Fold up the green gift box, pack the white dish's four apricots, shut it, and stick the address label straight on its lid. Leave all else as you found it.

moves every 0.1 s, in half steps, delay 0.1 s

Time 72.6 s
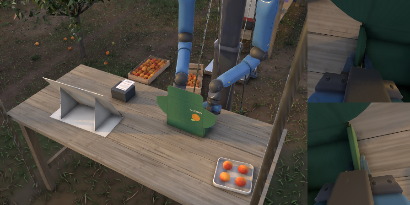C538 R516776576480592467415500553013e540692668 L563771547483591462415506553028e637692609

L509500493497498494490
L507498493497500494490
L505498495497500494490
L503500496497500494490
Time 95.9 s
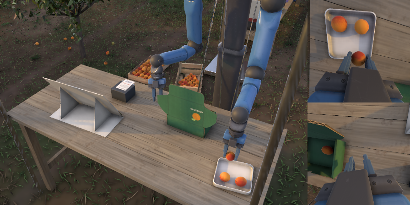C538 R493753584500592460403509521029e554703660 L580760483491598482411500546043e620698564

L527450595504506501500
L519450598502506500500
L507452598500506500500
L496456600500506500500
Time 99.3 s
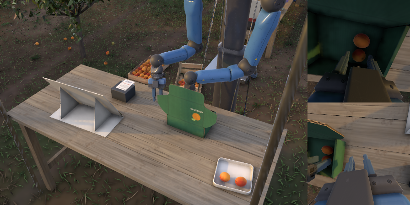C538 R493753584500592460403509521029e554703660 L536765572494599491415500553056e618703591

L559450438494498503500
L571458429494496503500
L574462430492496503500
L576466432490496501500
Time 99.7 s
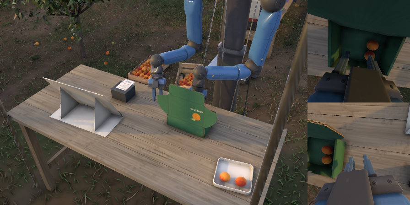C538 R493753584500592460403509521029e554703660 L548753560492599487414500551056e628704591

L578468432490496503500
L580472432490496503500
L582478433490498503500
L581484428487498504500
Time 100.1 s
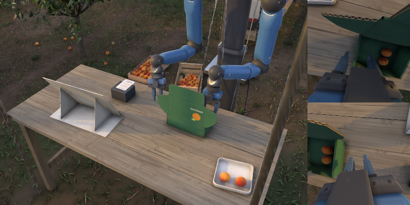C538 R493753584500592460403509521029e554703660 L565746545491598480412501548056e638704596

L579492424487498504500
L570500419487498504500
L559510411487496504500
L540518403489496505500
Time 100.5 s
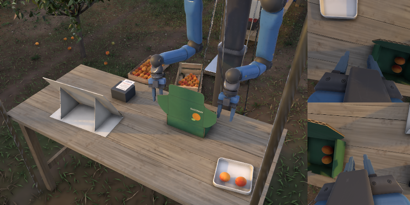C538 R493752584499592460403509521029e554703660 L582744529487595472412502547056e643703602

L522526398491498505500
L505530396492498503500
L490532396494498503500
L480532398
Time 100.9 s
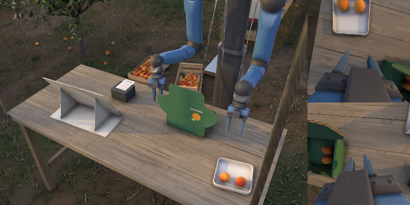C538 R493753584499592460403509521029e554703660 L587750504484592465411502545056e634704592

L472532399496500501500
L463530402496498501500
L459528405497498504500
L458526409
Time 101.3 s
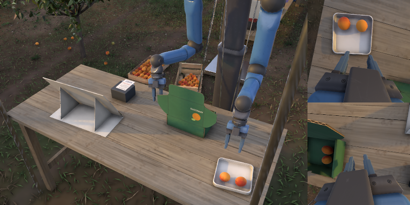C538 R493752584499592460403509521029e554703660 L580757482483592463410501544056e625701573

L461524418
L468516439500498502500
L478510458
L489504480
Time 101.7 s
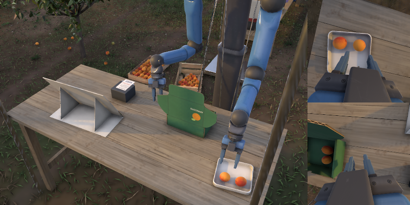C538 R493753584499592460403509521029e554703660 L574761468482591463410500544056e619697561

L497500495500500500500
hold
hold
L499510492
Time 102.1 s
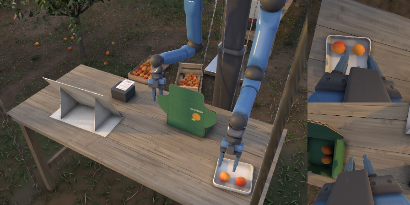C538 R493753584499592460403509521029e554703660 L572762465482591463410500543056e617695558

L496522483
L493532481
L493538481
L494534485
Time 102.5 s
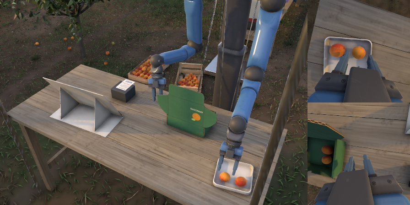C538 R493753584499592460403509521029e554703660 L571766462482591463410500543056e615693554

L495524489
L497512495
hold
hold
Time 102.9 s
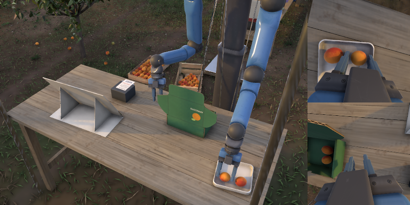C538 R493753584499592460403509521029e554703660 L570772460482591463410500543056e613689548

L500500500500500500497
hold
hold
hold
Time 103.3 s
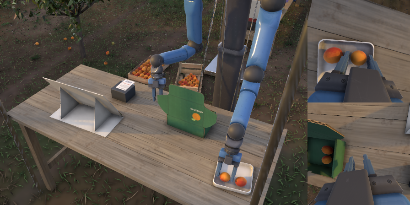C538 R493753584499592460403509521029e554703660 L570772460482591463410500543056e613689548

hold
L500498500500500500497
hold
L500500500500500500497
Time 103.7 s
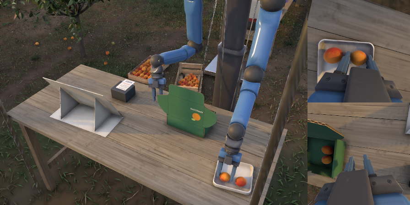C538 R493753584499592460403509521029e554703660 L570772460482591463410500543050e613689548

hold
L500500500500500500497
L500498500
hold
L502498502500500500497
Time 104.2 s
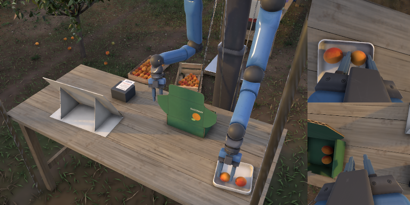C538 R493753584499592460403509521029e554703660 L570772460482591463410500543045e613689548

hold
L500500500
hold
L500498500500500500497
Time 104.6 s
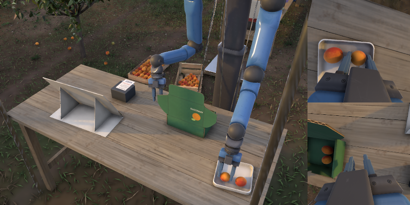C538 R493753584499592460403509521029e554703660 L570772460482591463410500543044e613689548

L500498500
L500496500
L502482502
L503468506
L509452523
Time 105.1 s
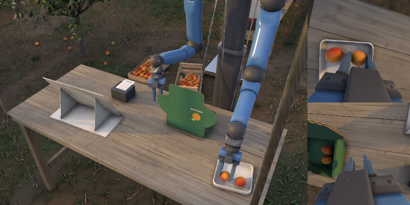C538 R493753584500592460403509521029e554703660 L570770460482591463410500543043e613690549

L518442545
L528450571
L534462590
L533470597
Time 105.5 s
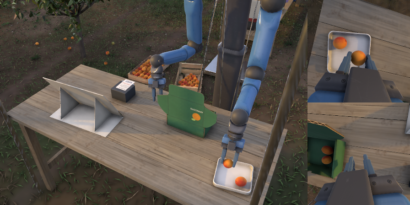C538 R493753584500592460403509521029e554703660 L576758475482591463410500543043e622700568

L531472597502502500500
L529470599
L522470600502502500500
L518470601
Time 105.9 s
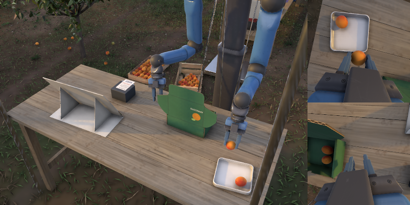C538 R493753584500592460403509521029e554703660 L581752494482592464410499544043e629703583

L514470601504502499500
L504472604
L494474602504502499500
L482476600506504497500
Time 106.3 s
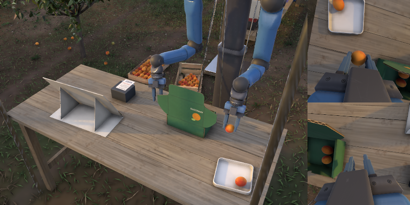C538 R493753584499592460403509521029e554703660 L583745516482592466411499545043e638704599

L466480598509504495500
L447492590511504493500
L430504579513506494500
L418518565513506492500
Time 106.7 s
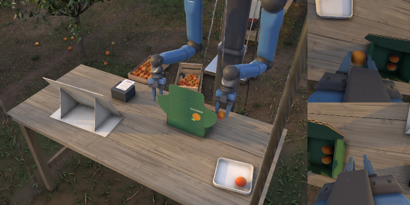C538 R493752584499592460403509521029e554703660 L572742539485595474413499548043e644704600

L412530552515506492500
L411544542515504492500
L416556535516504490500
L427568530515504492500
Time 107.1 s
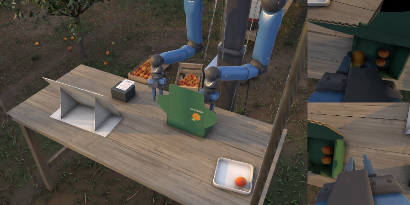C538 R493753584499592460403509521029e554703660 L556750548490598483414500551043e634704594

L440576524513502494500
L466576513
L489568505
L500554502502500500500
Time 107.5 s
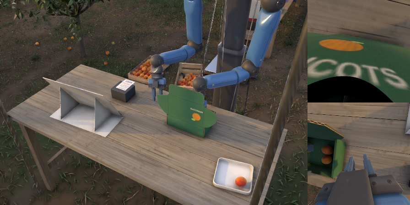C538 R493753584500592460403509521029e554703660 L545768552495599490415500552043e622703588

L500538500502500500514
L500520498
hold
hold
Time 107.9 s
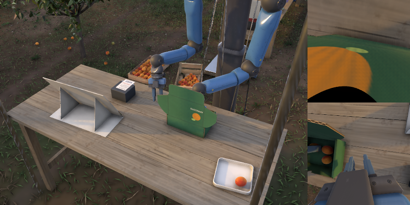C538 R493753584499592460403509521029e554703660 L545773552495599491415500552053e621703588

hold
hold
L500482502
L500462500
L506438497498500502500
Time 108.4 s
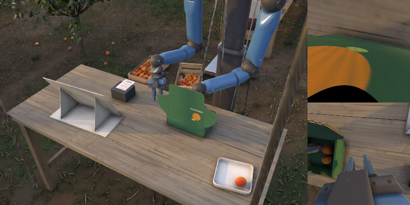C538 R493753584499592460403509521029e554703660 L545771552495599491415500552057e622703588

L515418494496500501500
L538414485494500501500
L562420474492500503500
L575428466490500503500
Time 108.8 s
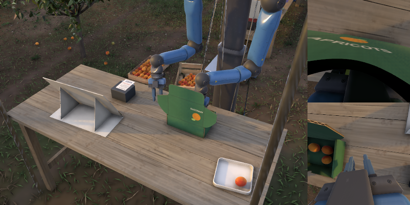C538 R493753584500592460403509521029e554703660 L549755550493599488415500552057e626704590

L580438461490498503500
L583450453492498503500
L585462443492498501500
L580478430492498501500
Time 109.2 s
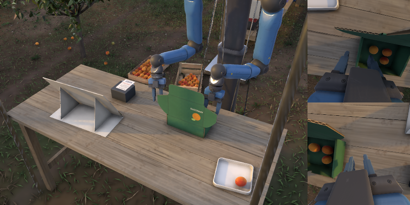C538 R493752584500592460403509521029e554703660 L567741542490598482414501552057e637704595

L574492419494496501500
L561506410494494501500
L550516402494494501500
L540524399494494503500
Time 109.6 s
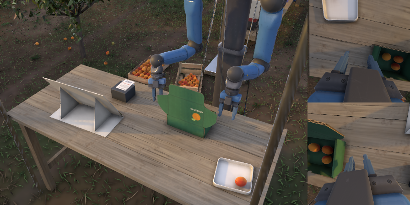C538 R493752584499592460403509521029e554703660 L582739525489597477413502549057e638704598

L531530397494492503500
L521534396494492503500
L513536395494492503500
L509538394492492503500
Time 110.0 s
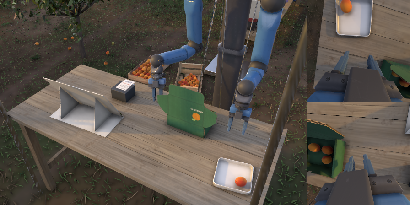C538 R493752584499592460403509521029e554703660 L590746500487595472410501544057e631704585

L503540395492492503500
L498540397494492503500
L494540396494490503500
L492538400492490503500
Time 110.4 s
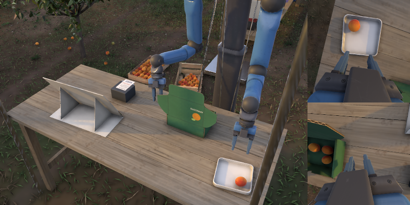C538 R493752584499592460403509521029e554703660 L590753480487594468408501539057e627702573

L490534410492492503500
L491526432494494503500
L494516455495496503500
L499508478
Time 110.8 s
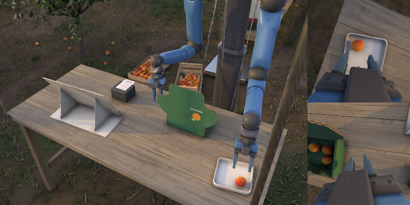C538 R493753584499592460403509521029e554703660 L588761460487592462406500533057e622695556

hold
hold
hold
L499510494
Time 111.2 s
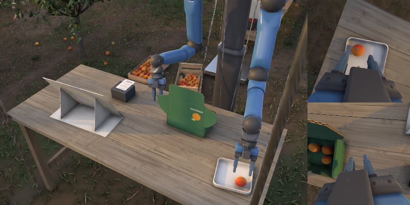C538 R493753584499592460403509521029e554703660 L588762458487591461405500533057e621695555

L496522485
L495532481
L494538483
L496532485
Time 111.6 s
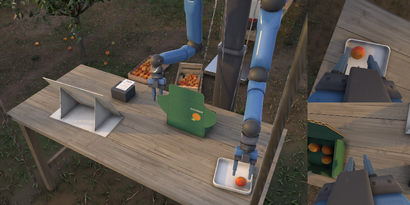C538 R493753584499592460403509521029e554703660 L587766455487591461405500533057e620693551

L495524489
L499514496
hold
L500498500
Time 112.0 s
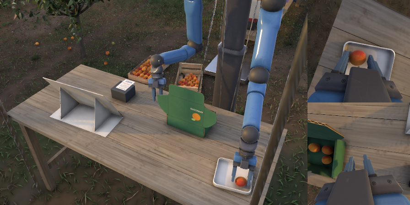C538 R493753584499592460403509521029e554703660 L587772453487591461405500533057e618689546

L500498500500500500497
hold
hold
hold
hold
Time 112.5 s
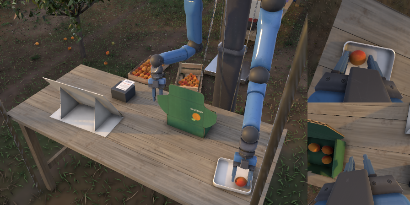C538 R493753584499592460403509521029e554703660 L587772453487591461405500533057e618689546

L500500500500500500497
hold
L500498500500500500497
hold
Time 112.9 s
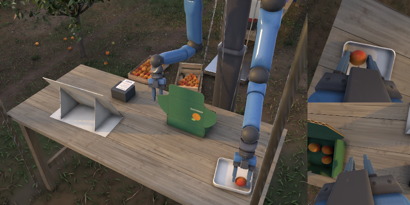C538 R493753584499592460403509521029e554703660 L587772453487591461405500533051e618689546

L500500500500500500497
hold
L500500500500500500497
hold
L500498500
L500498500500500500497
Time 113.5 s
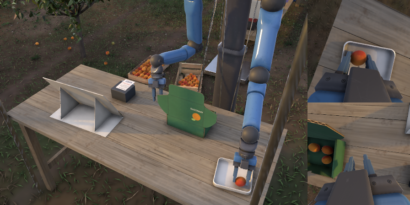C538 R493753584499592460403509521029e554703660 L586772453487591461405500533046e618689546

hold
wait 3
L502482502
L503462506
L510442518500498498500
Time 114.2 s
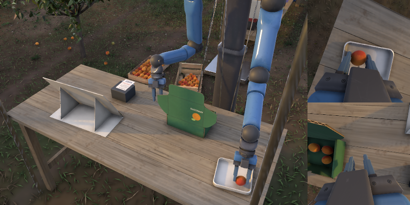C538 R493753584500592460403509521029e554703660 L587769453487591461405500533045e619690547

L516426531503498496500
L519426555505500495500
L520434575505502495500
L514446591506504499500
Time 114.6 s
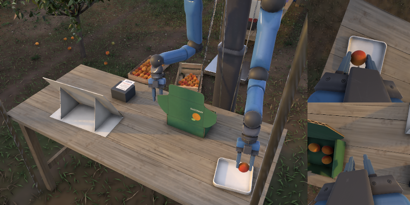C538 R493753584500592460403509521029e554703660 L591753465490593464405502532045e623698562

L505454598508504501500
L496462600508506503500
L492468604508506503500
L487472605508506503500
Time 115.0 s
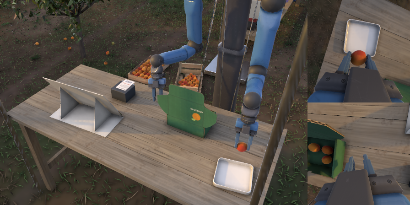C538 R493753584500592460403509521029e554703660 L591744484487594468407499536045e627702574

L483476605507508505500
L479482606507508505500
L475486606508508503500
L471490605508508503500
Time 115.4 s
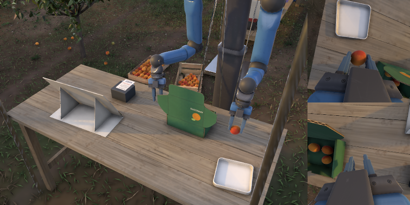C538 R493753584500592460403509521029e554703660 L587739507483595473409495540045e632704589

L469496605508508503500
L465502604510510503500
L459506603508510501500
L456512601508508499500
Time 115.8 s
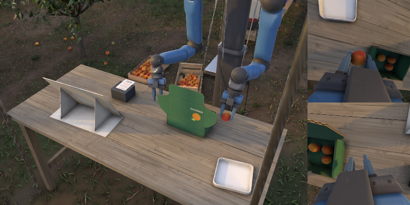C538 R493753584499592460403509521029e554703660 L579738530479596480412491546045e640704600

L452520596508508499500
L445530589506508497500
L442540581507508493500
L436550570508506489500
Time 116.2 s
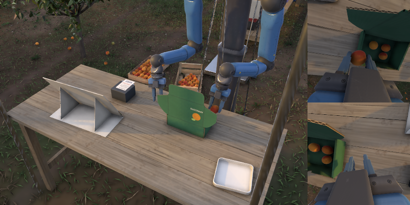C538 R493752584499592460403509521029e554703660 L568743550481597485414491550045e646703601

L433560557508504487500
L436570541506502485500
L444578526504502484500
L468576514503502490500
